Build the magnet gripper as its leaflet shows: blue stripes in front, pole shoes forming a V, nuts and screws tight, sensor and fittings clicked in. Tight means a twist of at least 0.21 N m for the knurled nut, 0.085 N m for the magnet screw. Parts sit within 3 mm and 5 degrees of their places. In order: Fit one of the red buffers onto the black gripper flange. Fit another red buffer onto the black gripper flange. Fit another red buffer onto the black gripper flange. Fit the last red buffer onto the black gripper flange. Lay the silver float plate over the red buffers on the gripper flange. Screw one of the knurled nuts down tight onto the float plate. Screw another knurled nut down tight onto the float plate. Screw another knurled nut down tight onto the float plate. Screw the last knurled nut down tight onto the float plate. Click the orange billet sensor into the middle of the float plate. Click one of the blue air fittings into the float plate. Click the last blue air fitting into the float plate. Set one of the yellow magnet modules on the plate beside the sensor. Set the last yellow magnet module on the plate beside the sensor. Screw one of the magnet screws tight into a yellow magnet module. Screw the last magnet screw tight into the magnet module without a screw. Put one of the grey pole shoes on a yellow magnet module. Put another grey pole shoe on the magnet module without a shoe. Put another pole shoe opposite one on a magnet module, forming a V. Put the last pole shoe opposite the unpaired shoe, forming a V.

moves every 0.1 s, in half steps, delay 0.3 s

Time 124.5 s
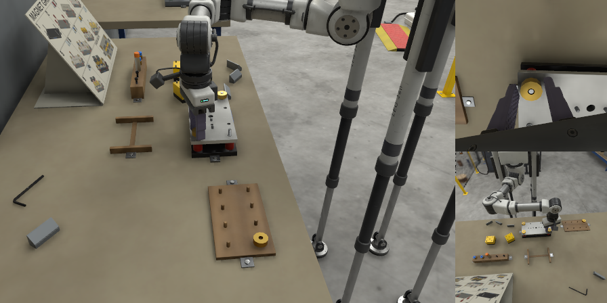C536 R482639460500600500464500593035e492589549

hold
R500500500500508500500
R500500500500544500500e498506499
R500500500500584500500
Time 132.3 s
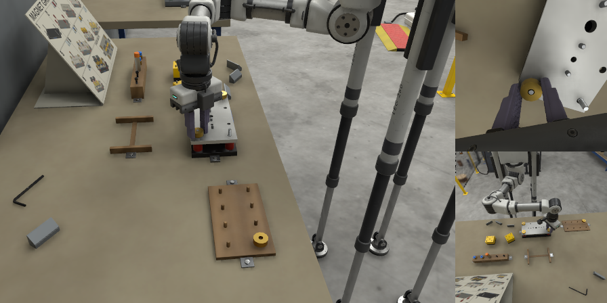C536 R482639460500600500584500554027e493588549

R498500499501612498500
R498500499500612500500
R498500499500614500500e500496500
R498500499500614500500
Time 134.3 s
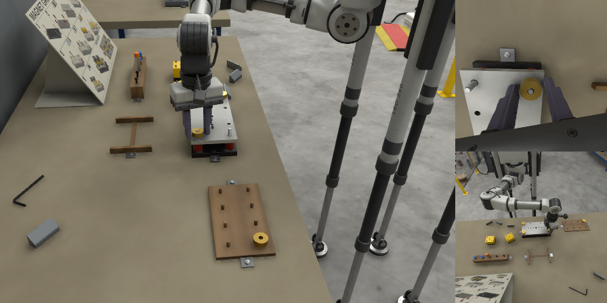C536 R482640460500600500407500464035e493581549

hold
R500500500500456500500
R500500500500412500500e498516499
R500500500500388500500
R501500498500388500500
R501500498500388500500
R500500500500386500500
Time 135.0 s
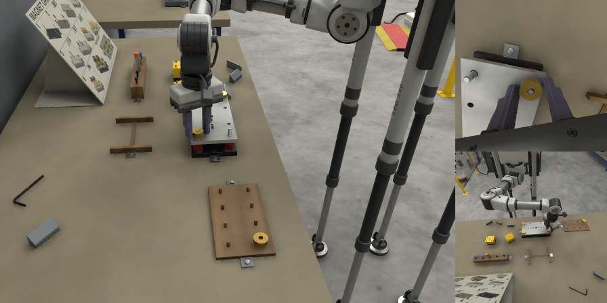C536 R482640460500600500420500440035e493582549

R499500502500386500500
R500500500500386500500
R500500500500388500500
R500500500500388500500e498514499
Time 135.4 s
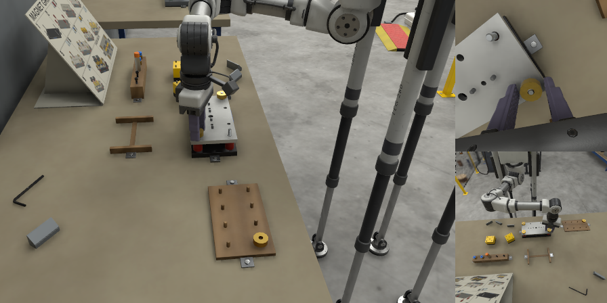C536 R482640460500600500476500403035e493584549

R500500500500386500500
R500502500500386500500
R500500500500386500500
R500500500500388500500
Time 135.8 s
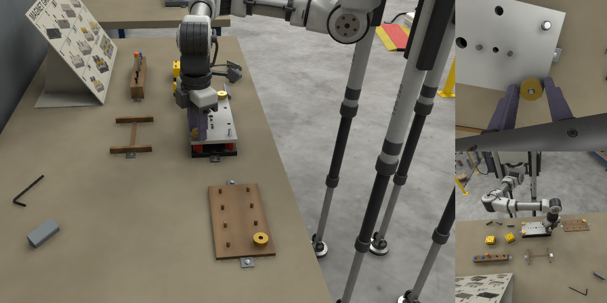C536 R482640460500600501559500420035e493585549

R500500500498386499500
R500500500498386499500
R500500500500386500500
R500500500499388502500e500510503
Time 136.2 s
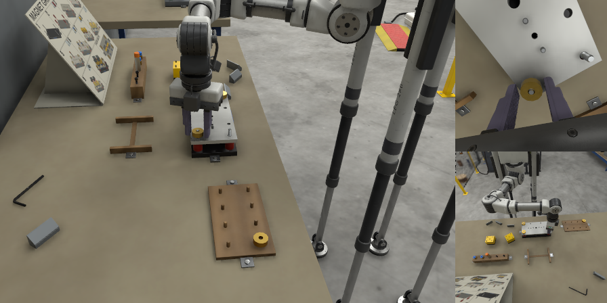C536 R482640460500600501599500485035e493587549

R500500500500388500500
R500500500500388500500
R498500499500386500500
R500500500500386500500
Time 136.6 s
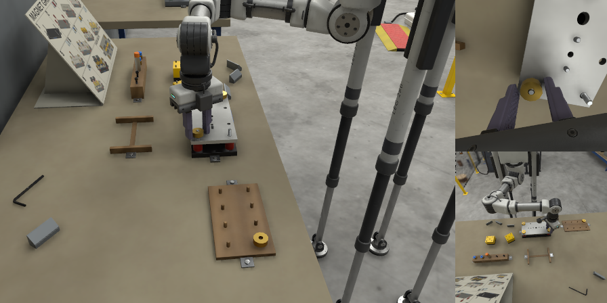C536 R482640460500600500580500560035e493588549

R500500500500386500500
R500500500500394500500
R500500500500430500500e497510500
hold
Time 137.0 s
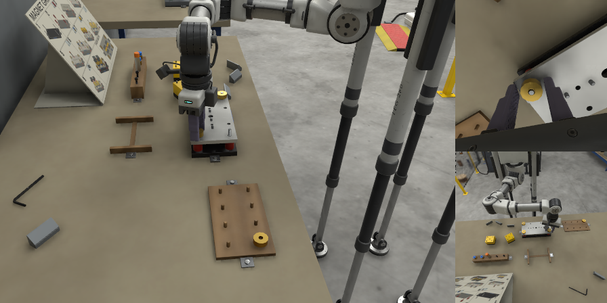C536 R482640460500600500515500599035e492589549

hold
R500500500500500500465
hold
hold
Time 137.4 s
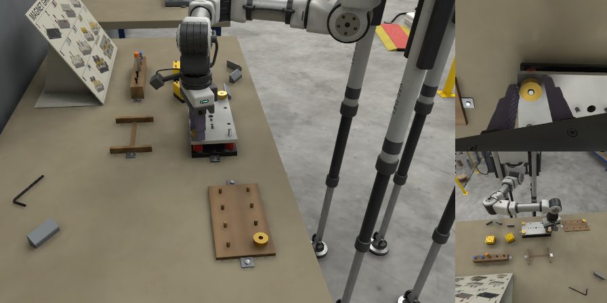C536 R482640460500600500465500594035e492590549

hold
hold
hold
R500500500500508500500
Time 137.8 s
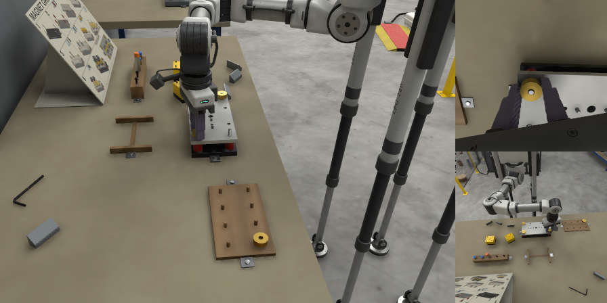C536 R482640460500600500464500593027e492590549

R500500500500546500500
R500500500500588500500
R500500500500612500500
R500500500500618500500
R500500500500618500500
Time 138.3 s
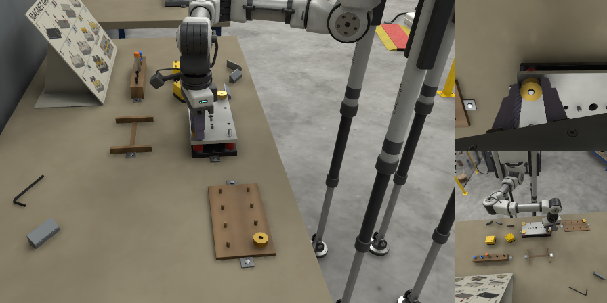C536 R482640460500600500475500597027e492590549

R500500500500618500500e500500500
R500500500500618500500
R500500500500620500500
R500500500500620500500
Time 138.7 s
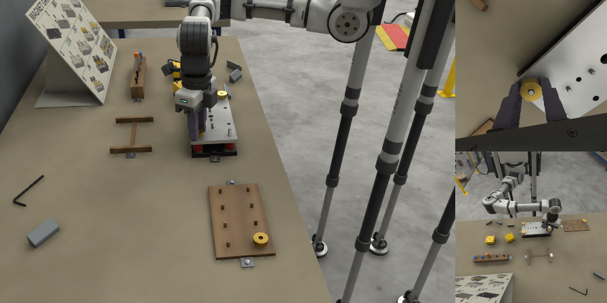C536 R482640460500600500552500586027e493588549

R500500500500620500500
R498500499500618500500e500496500
R498500499500618500500
R498500499500618500500
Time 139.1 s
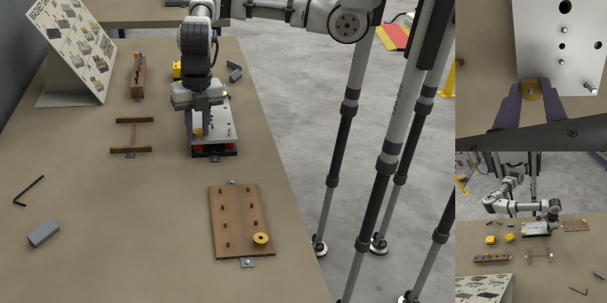C536 R482640460500600500598500520027e493587549

R498500499500620500500
R498500499500620500500e500498500
R498500499500618500500
R498500499498618499500
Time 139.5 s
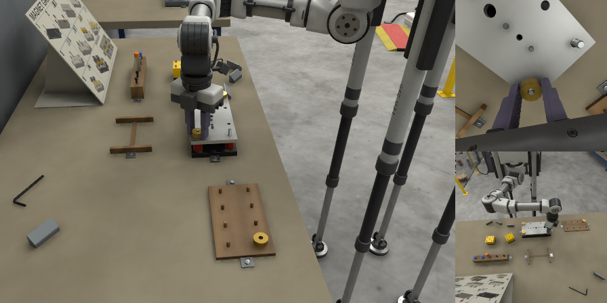C536 R482640460500600500582501442027e493586549

R498502499498618499500
R498502499500620500500
R498502499500620500500e500496500
R498502499500620500500
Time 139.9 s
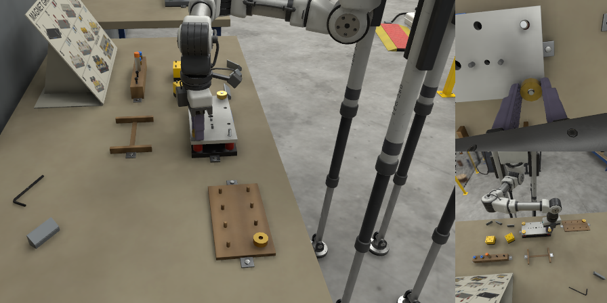C536 R482640460500600500514500401027e493585549

R497502500500610500500
R499502502500574500500
R500500500
hold
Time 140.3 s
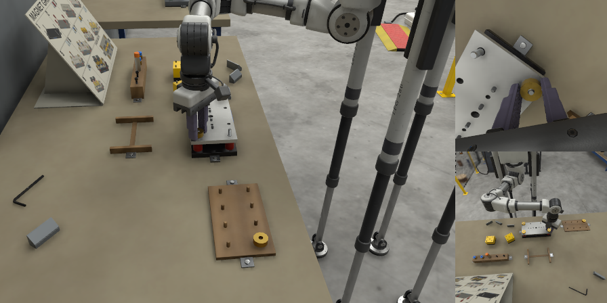C536 R482640460500600500436500423027e493583549

hold
R501500498500514500500
R501500498500528500500
R500500500500524500500
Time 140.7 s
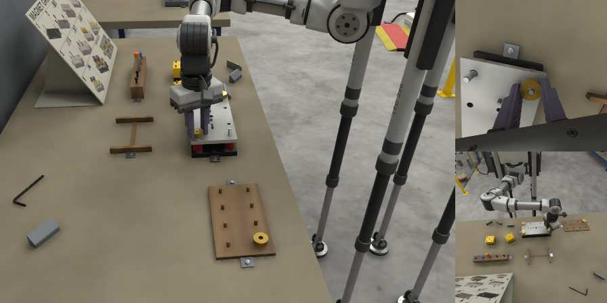C536 R482640460500600500415500448025e493582549

hold
hold
R500500500500526500500
R500500500500544500500
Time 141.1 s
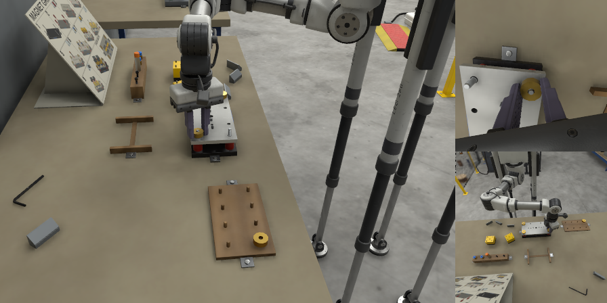C536 R482640460500600500409500458025e493582549

R500500500500538500500
hold
hold
hold
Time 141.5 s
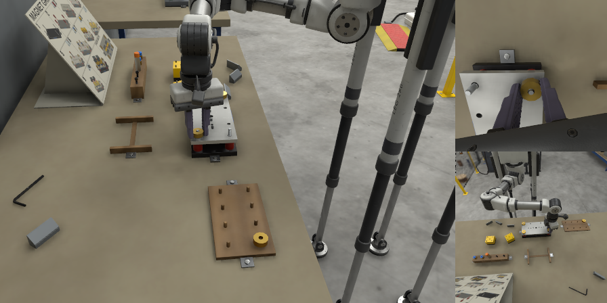C536 R482640460500600500404500472025e493581549

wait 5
R499500502500502500510
hold
hold
hold
hold
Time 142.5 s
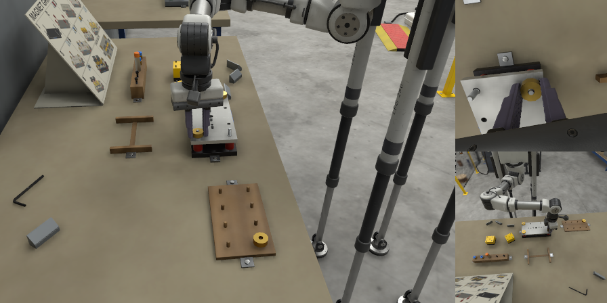C536 R482640460500600500402500478025e493581549

hold
hold
hold
R500500500500458500500
R501500498500414500500e498514499
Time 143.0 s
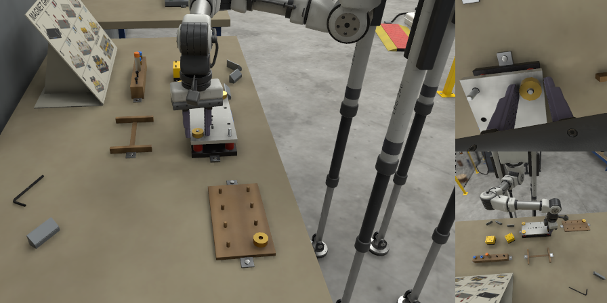C536 R482640460500600500402500479035e493581549

R501500498500388500500
R501500498500394500465
R500498500500430500500
R500498500500470500500
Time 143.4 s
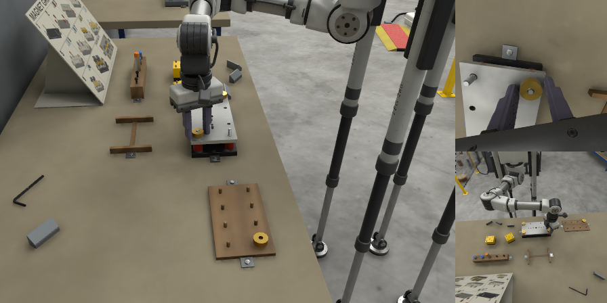C536 R482640460500600500411500454035e493582549

hold
R500500500500506500500
R500500500500530500500
R500500500500552500500
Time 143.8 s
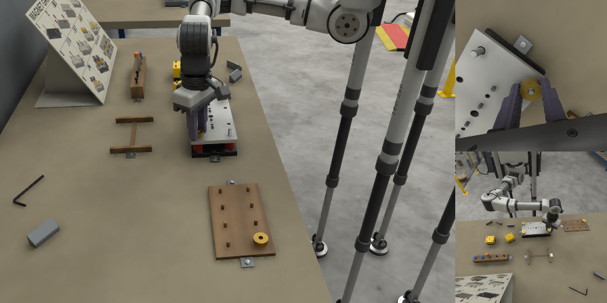C536 R482640460500600500446500416025e493583549

R500500500500546500500
hold
hold
hold
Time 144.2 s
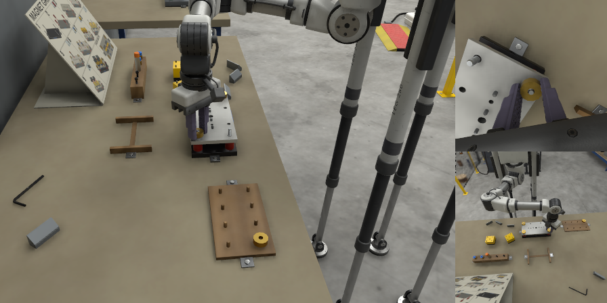C536 R482640460500600500433500426026e493583549

R500500500500504500510
hold
hold
hold
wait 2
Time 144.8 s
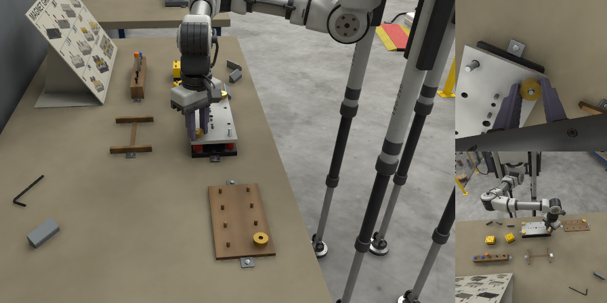C536 R482640460500600500426500432026e493582549

hold
hold
R500482500500500500504
R503466497500498500500
R509462479500490500500
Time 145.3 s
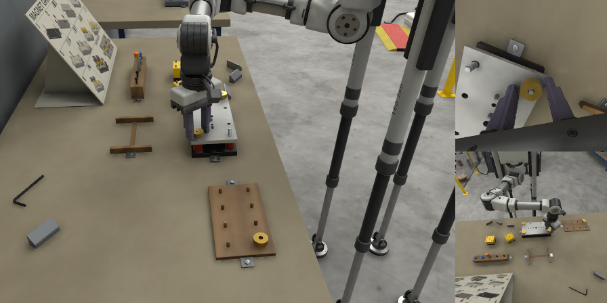C536 R482640460500600500425500433036e493582549

R517472460500476500500
R527482437500446500500e488498439
R534488422500420500500e486506425
R539496413500402500500e488510413
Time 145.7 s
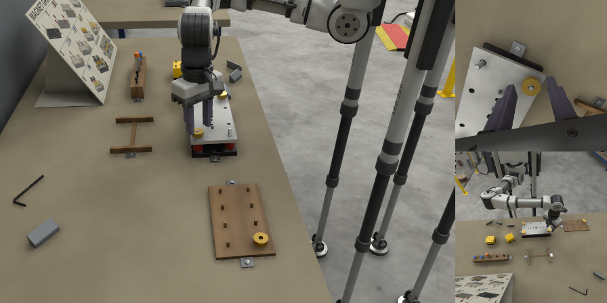C536 R484634458500600500428500430040e493580548

R539498413500396500500e491512416
R539500413500394500500
R539500413499394502500
R539502413499394502500
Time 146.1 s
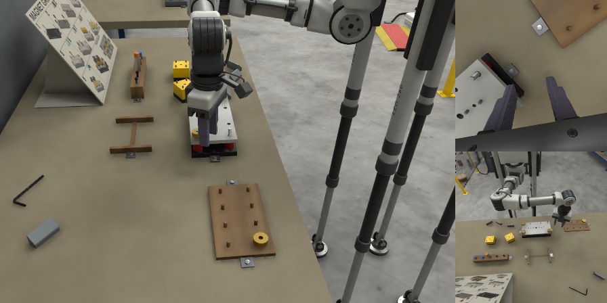C536 R490632442500600501477501403040e490580534

R539500413498394499500
R539500413498394499500
R539500413500394500500
R539502413499396502500
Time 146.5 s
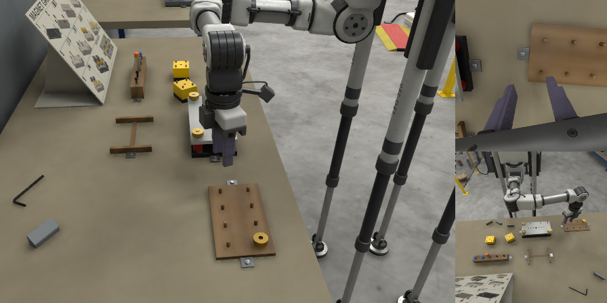C536 R498632425500600501548501412040e490581516

R538504412497396500500
R538510415497394500500
R537514416499396502500
R534524422499408502500
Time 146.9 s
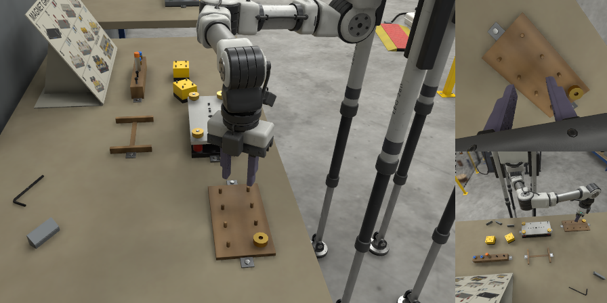C536 R505632409500600501591500458040e494582498

R530534431500424500500
R521538455500452500500
R512536476498478499500
R502522491497494500500
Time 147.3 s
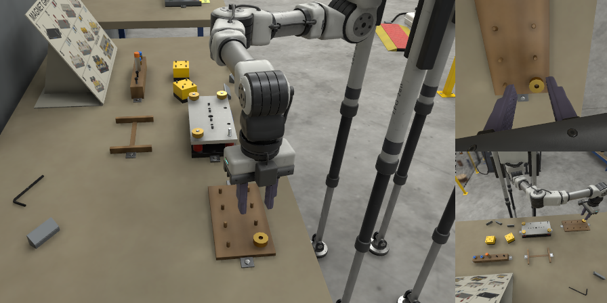C536 R513636391500600501594500533040e501584481

hold
hold
R500500500500500500500
hold
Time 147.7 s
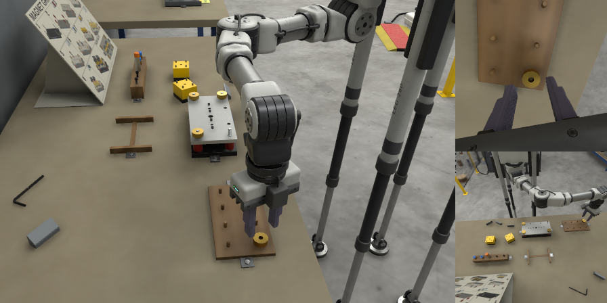C536 R514642386500600500588500548040e505587475

hold
R502518501
R500534500e499524502
R500544500
R500536500
R502522501
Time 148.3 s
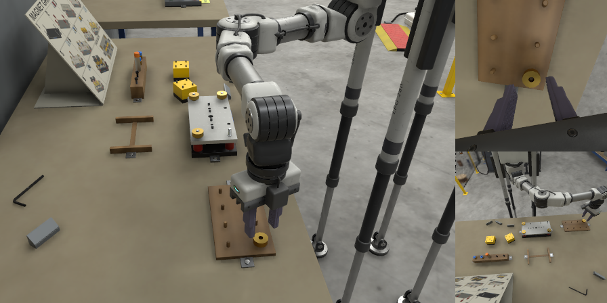C536 R515643386500600500588500548040e505587475

hold
hold
R498500499
hold
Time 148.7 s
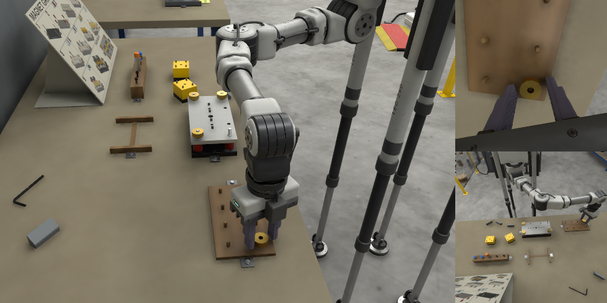C536 R515650386500600500588500548040e505592475

R500500500500500500460
hold
hold
hold
hold
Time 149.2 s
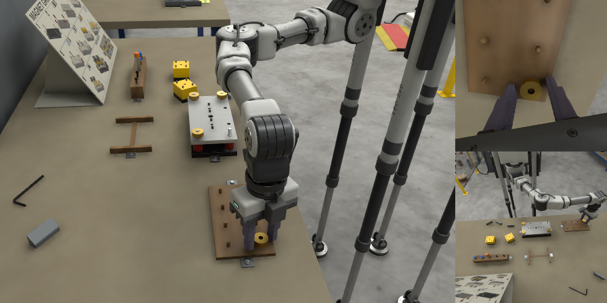C536 R515650386500600500588500548040e505592475

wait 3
R500480500
R499458502500498500500
R497440513500486500500
R495438529500472500500
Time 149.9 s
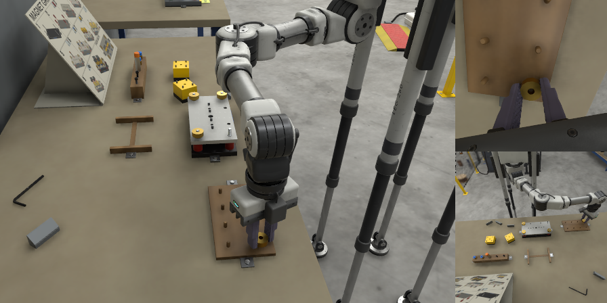C536 R515650386500600500588500548025e505592475

R489444548500452500500
R488456565500436500500
R485468583501420498500
R482474596501410498500
